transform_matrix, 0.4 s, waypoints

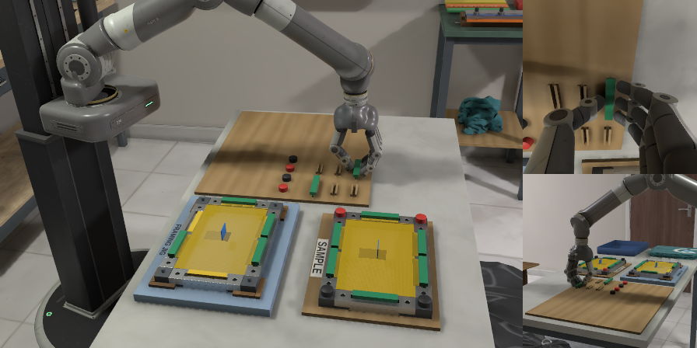R 727 238 38, 5 2 -100, 96 28 6, 16, tips 0 -21 176, 30 19 178, 0 19 178, -30 18 178. Camera 1164 -1023 782, -43 75 -50, 88 48 -5
matrix: -0.280 0.958 0.053 0.727 0.960 0.280 0.017 0.238 0.001 0.056 -0.998 0.038; gripper: 0.016; thumb: 0.000 -0.021 0.176; index: 0.030 0.019 0.178; middle: 0.000 0.019 0.178; ring: -0.030 0.018 0.178

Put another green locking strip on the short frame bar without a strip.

matrix: -0.281 0.958 0.054 0.726 0.960 0.280 0.017 0.237 0.001 0.057 -0.998 0.036; gripper: 0.000; thumb: 0.000 -0.013 0.173; index: 0.030 0.015 0.177; middle: 0.000 0.015 0.177; ring: -0.030 0.014 0.177
